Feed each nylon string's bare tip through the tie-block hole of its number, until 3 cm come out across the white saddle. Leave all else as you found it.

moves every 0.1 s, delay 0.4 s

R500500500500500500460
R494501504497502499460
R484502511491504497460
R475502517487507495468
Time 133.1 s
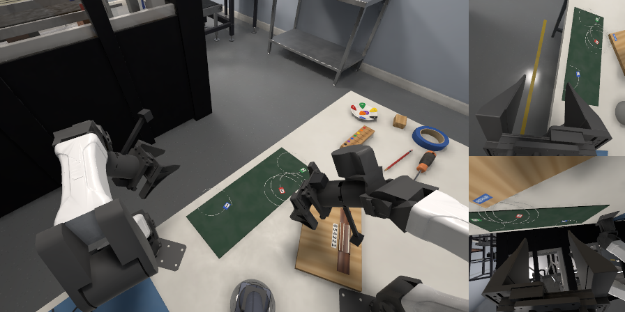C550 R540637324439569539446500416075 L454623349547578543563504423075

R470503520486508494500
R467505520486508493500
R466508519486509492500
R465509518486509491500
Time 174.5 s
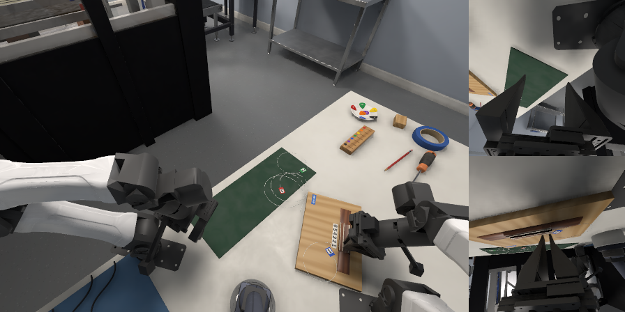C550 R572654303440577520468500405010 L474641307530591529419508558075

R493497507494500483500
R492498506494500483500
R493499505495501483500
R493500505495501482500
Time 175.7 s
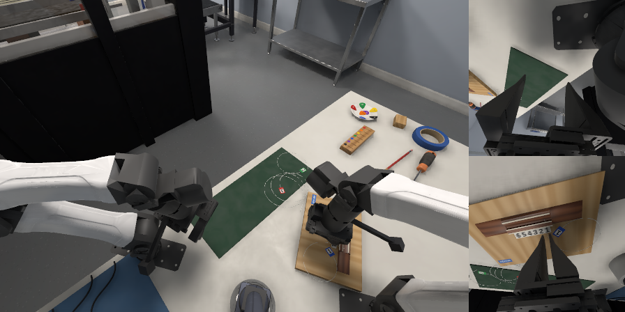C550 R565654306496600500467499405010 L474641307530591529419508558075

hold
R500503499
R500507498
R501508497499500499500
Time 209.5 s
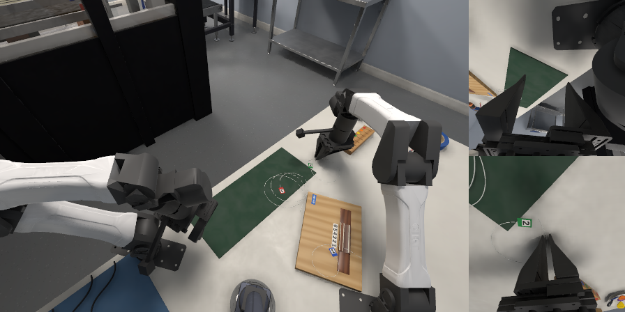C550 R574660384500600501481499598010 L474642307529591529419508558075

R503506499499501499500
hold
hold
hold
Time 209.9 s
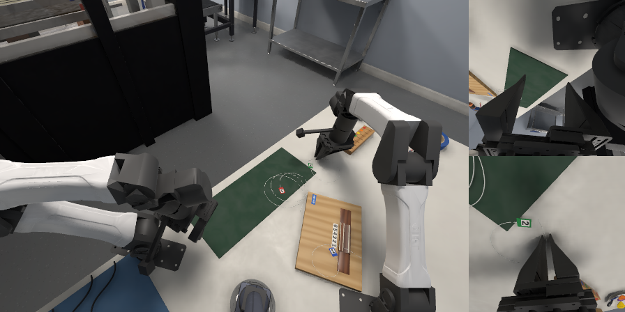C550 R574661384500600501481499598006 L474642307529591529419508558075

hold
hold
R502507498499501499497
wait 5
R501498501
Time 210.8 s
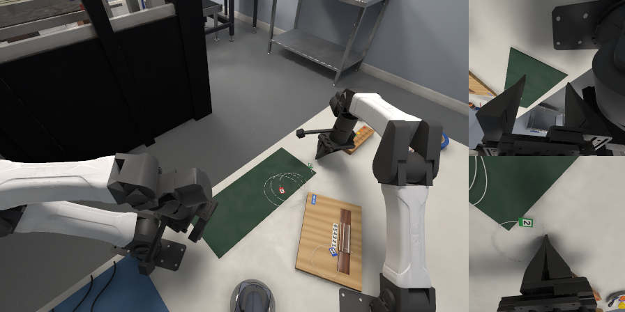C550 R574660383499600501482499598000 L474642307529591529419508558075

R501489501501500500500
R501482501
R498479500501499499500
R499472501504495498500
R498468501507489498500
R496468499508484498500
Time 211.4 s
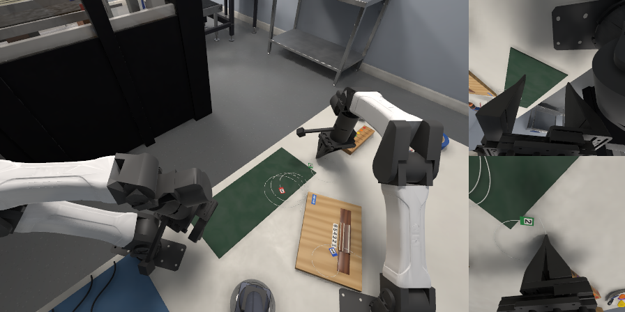C550 R574659383499600500481500598000 L474642307529591529419508558075

R496468498508482497500
R497468496508482497500
R497467494509483497500
R498468492509483496500
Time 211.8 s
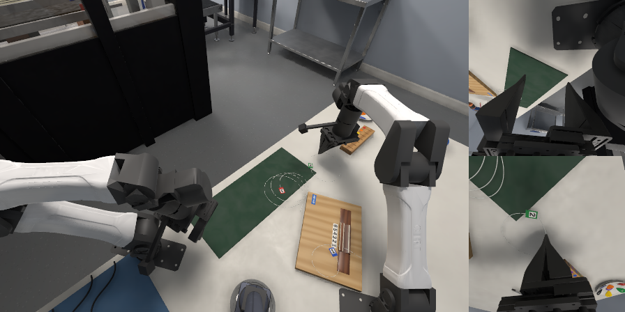C550 R573651382501600503473497596000 L474642307529591529419508558075

R498470489508482496500
R499472488508482496500
R499473486508483497500
R497474485508483497500
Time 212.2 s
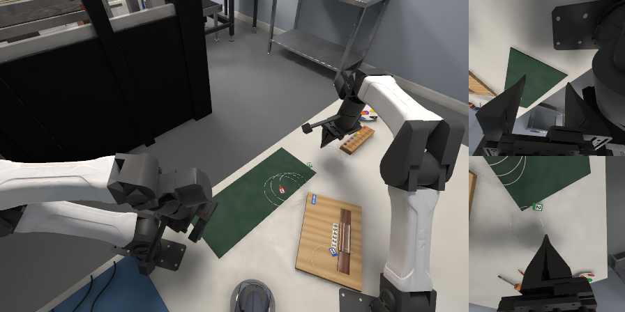C550 R572641381503599513451490587000 L474642307529591529419508558075

R495475484508482497500
R494476483508482497500
R495476481508482498500
R495477481508482498500
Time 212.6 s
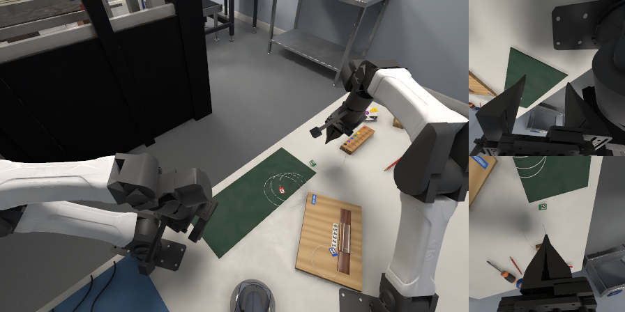C550 R572631376503597523432485572000 L474642307529591529419508558075

R495479481508483497500
R494481482507484497500
R495484484506486498500
R496489490505490499500
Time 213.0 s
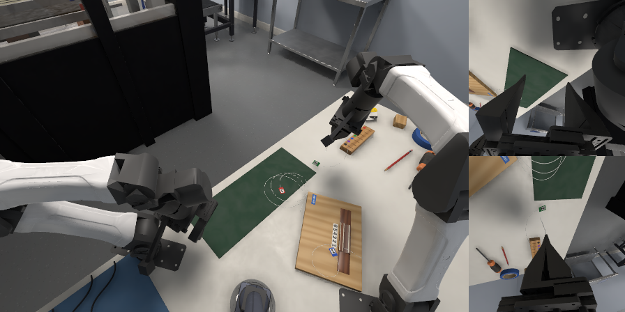C550 R571623369499595533417481552000 L474642307529591529419508558075

hold
hold
hold
hold
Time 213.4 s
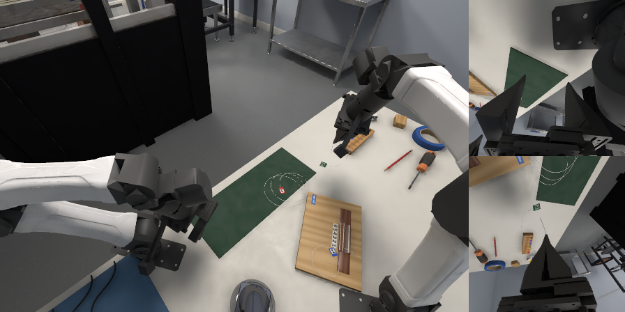C550 R569617363496592540408481534000 L474642307529591529419508558075

hold
hold
hold
hold
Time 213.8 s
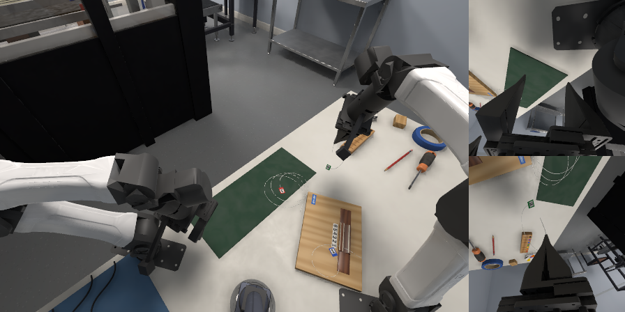C550 R569616362495591540407481532000 L474642307529591529419508558075

hold
hold
hold
hold
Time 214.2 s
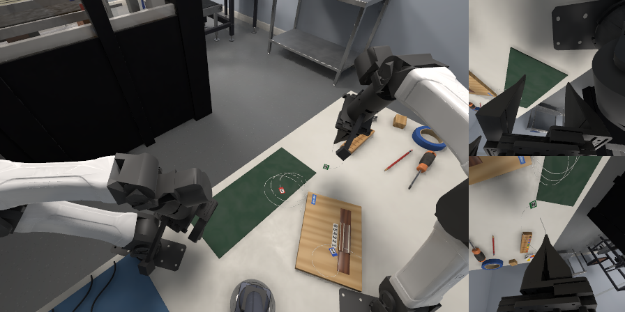C550 R569616362495591540407481532000 L474642307529591529419508558075

hold
hold
hold
hold
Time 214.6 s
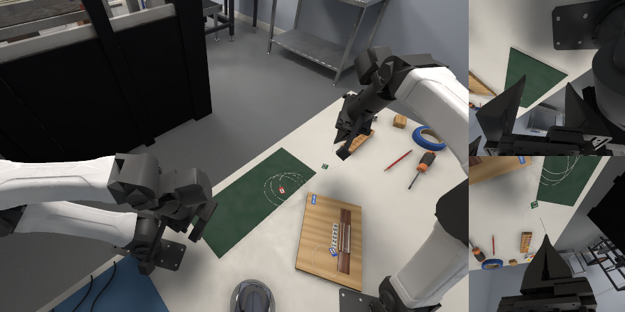C550 R569616362495591540407481532000 L474642307529591529419508558075

hold
hold
R495499489499492499500
R492500478497486498500
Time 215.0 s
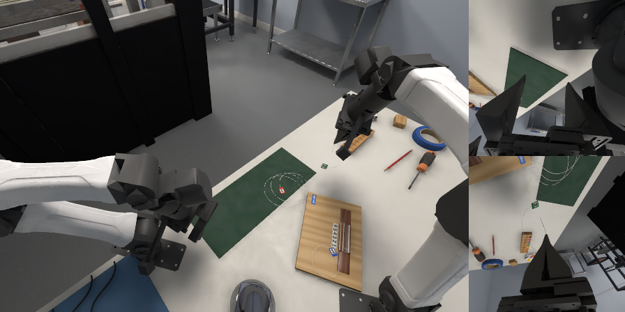C550 R569616362495591540407481532000 L474642307529591529419508558075

R491501471496482497500
R492500469496481496500
R492500468496481496500
R492500468496481496500
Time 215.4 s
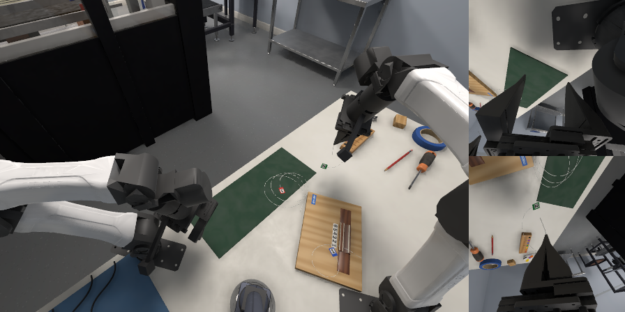C550 R568616360494592539405483527000 L474642307529591529419508558075

R493500468496482496500
R494499468496482496500
R494499467496481496500
R495499467496481496500
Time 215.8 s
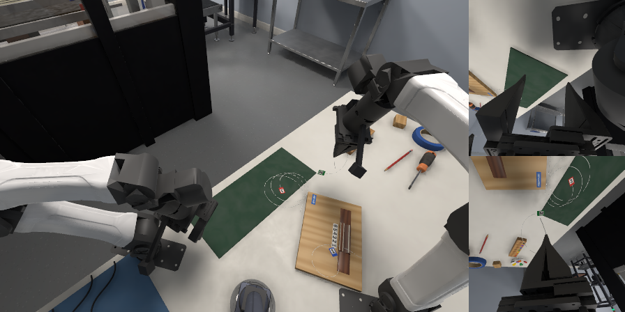C550 R565617349490594532401489504000 L474642307529591529419508558075

R496499467496482496500
R496499467496482495500
R496500468498481496500
R495501469499481496500
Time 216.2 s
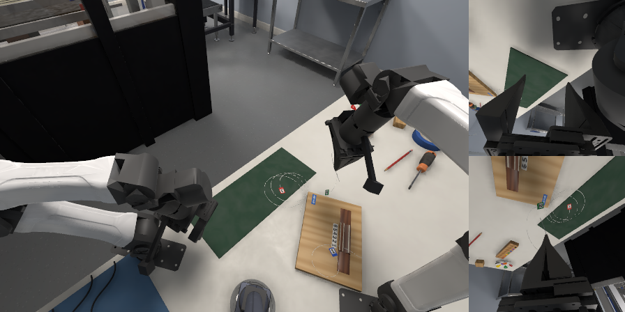C550 R563617338489596525402494480000 L474642307529591529419508558075

R495503469501482497500
R495505471501482497500
R496508471499482496500
R496510472497482495500
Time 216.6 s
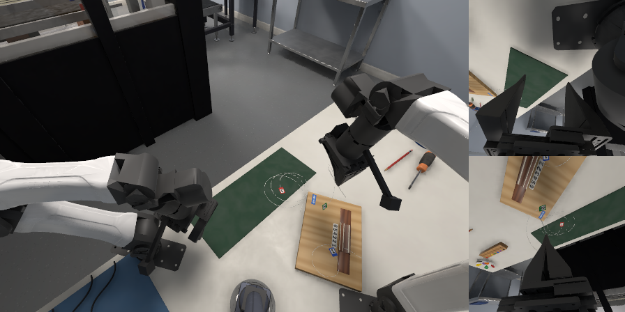C550 R561617326489598519410498457000 L474642307529591529419508558075

R497511476496485495500
R499511482495488495500
R499511486495490495500
R499512487495490494500
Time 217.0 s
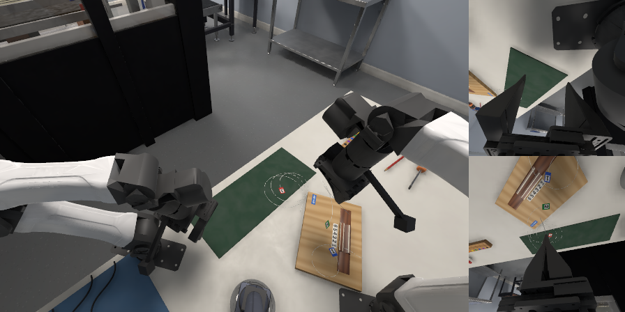C550 R559619315489598516423502437000 L474642307529591529419508558075

R497518486493487493500
R495524486492484493500
R496529490494486494500
R497530496497490496500
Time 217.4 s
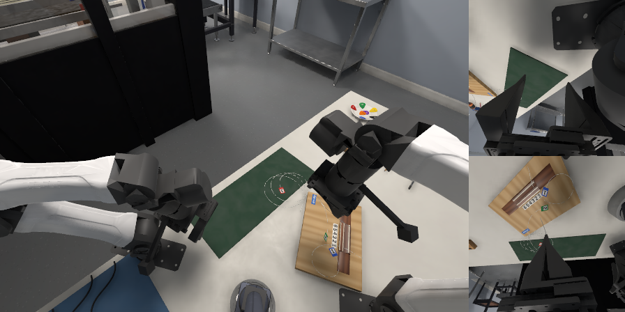C550 R558623309492599509434502425000 L474642307529591529419508558075

R499532503
R499534509
R500536512
R501536514
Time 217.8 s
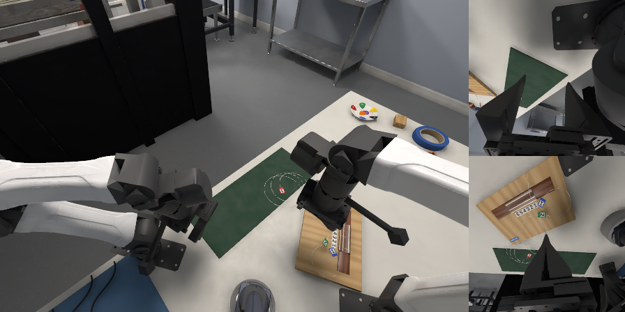C550 R556632305499600501448500415000 L474642307529591529419508558075

R503533513
R503528512
R503521509
R503517506
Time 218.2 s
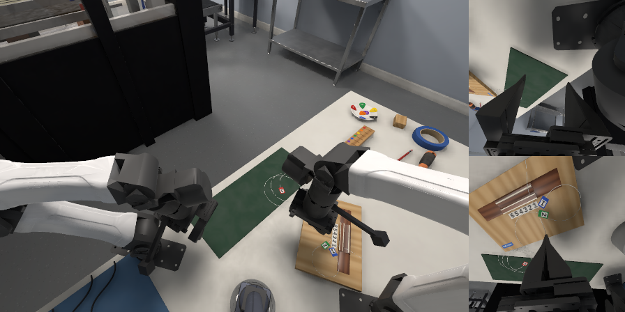C550 R555645308500600500450500413000 L474642307529591529419508558075

R503511503
R503506501
hold
hold
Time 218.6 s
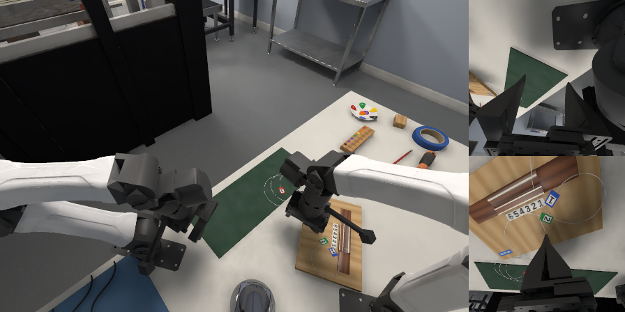C550 R555654312499600500450500413000 L474642307529591529419508558075

hold
hold
R505503500500500501500
R507502499500501502500
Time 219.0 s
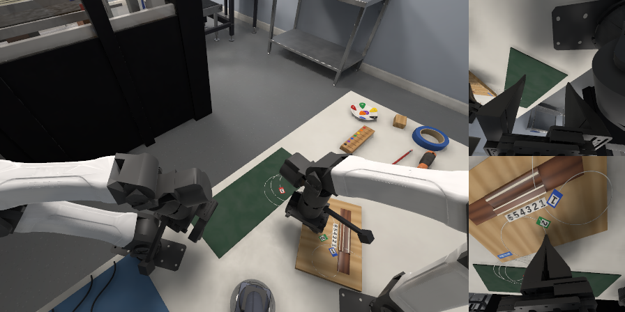C550 R555655313500600500450500413000 L474642307529591529419508558075

R509501498501501502500
R508500498
R509500497501501502500
R509500497
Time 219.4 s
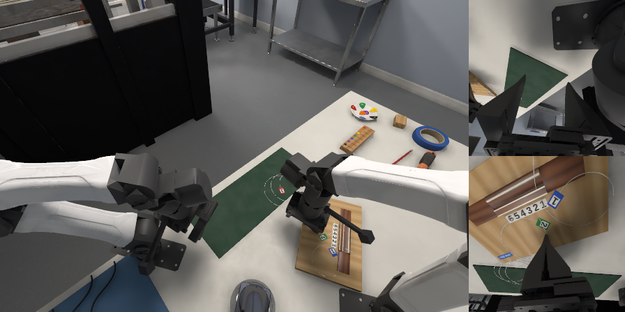C550 R556656313499600500450499413000 L474642307529591529419508558075

R507500497501501501500
R504501498
R503501499
hold
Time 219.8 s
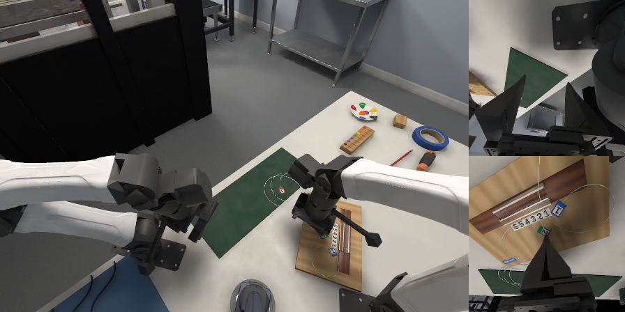C550 R560656312498600500448499414000 L474642307529591529419508558075

hold
R500500500
hold
hold
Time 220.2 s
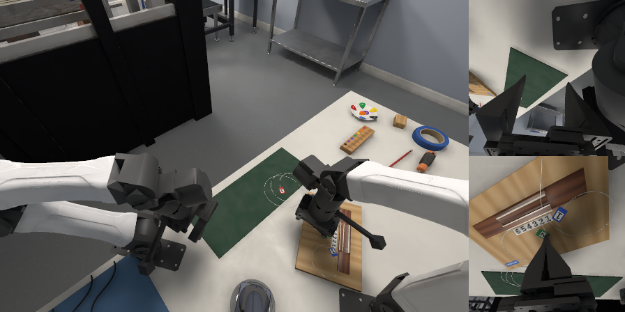C550 R561656311497600501448499415000 L474642307529591529419508558075

R502501499500499500500
R503501497499498500500
R502501497499498500500
hold
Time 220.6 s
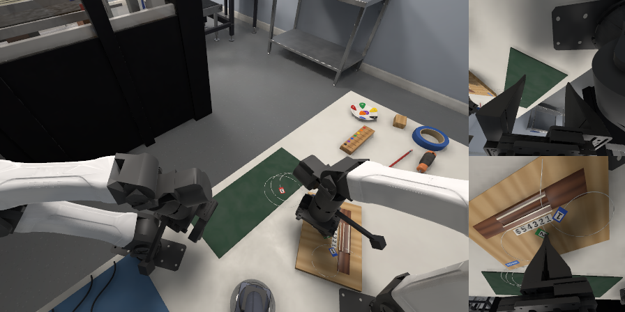C550 R561656311497600501448499415000 L474642307529591529419508558075

hold
R500499500
R500497501501500501500
hold
R499498501
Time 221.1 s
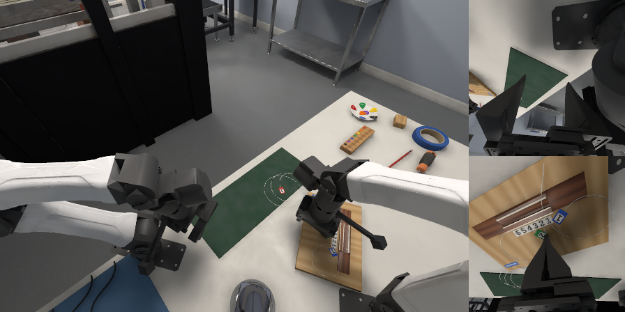C550 R562657310498600500449499414000 L474642307529591529419508558075

hold
hold
R501498501500498500500
R501498500499497500500
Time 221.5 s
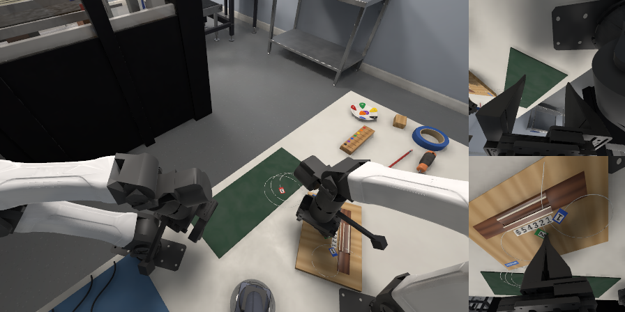C550 R562656310497600500449499414000 L474642307529591529419508558075

R502498499499496500500
R503498499498495499500
hold
hold
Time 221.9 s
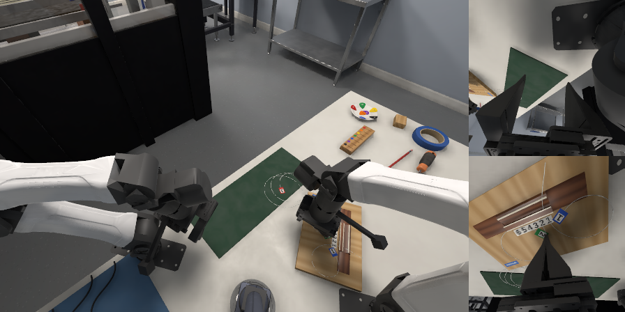C550 R562656310498600500450499413000 L474642307529591529419508558075

R500499501500499500500
hold
hold
R503499499501499500500
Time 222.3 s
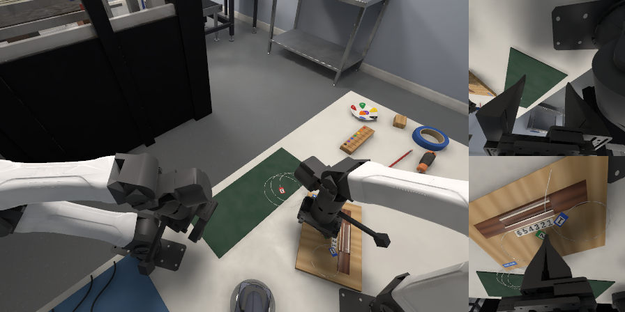C550 R563656310499600498454498411000 L474642307529591529419508558075

R506500498502497500500
R507501496502493500500
R508501496502490500500
R508501496501488499500
R507501496501488499500
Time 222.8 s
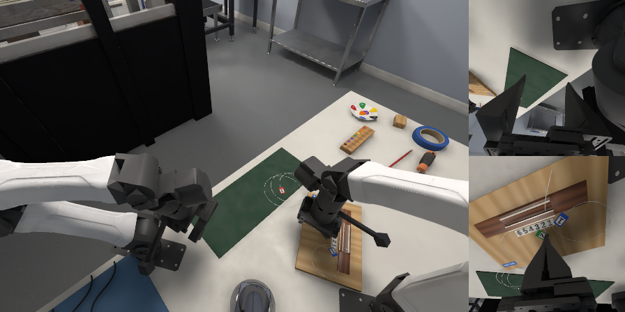C550 R563656310499600498455498411000 L474642307529591529419508558075

R505501498501492500500
R503500499501496500500
hold
hold
